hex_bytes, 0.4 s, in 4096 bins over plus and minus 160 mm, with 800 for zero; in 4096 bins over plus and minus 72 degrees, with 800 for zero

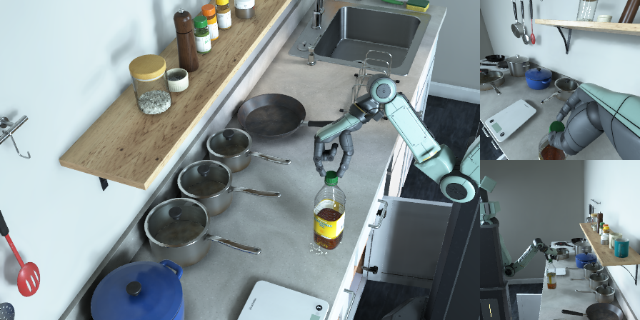R 179 1140 1190, -6 88 -47, -99 0 13, 13, tips 22 33 148, 21 78 150, 8 52 87, -13 48 77. Camera 1429, -4 67 74, 100 6 0

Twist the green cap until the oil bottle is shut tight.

8057E78016707FDAF4FFF800800800800800800800800800800800800
